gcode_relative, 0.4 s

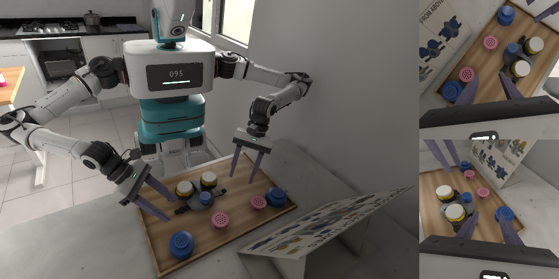R 487 -107 100, 35 63 -69, 88 -48 0, 60. L 438 162 107, 23 -28 -93, -62 -78 9, 60. Base. Camera 898 -150 673, -74 29 -60, 33 94 5

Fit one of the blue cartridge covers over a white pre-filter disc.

T2 G91 G1 X38.4 Y73.8 Z-11.3 A9.0 B8.9 C18.4 S60.3
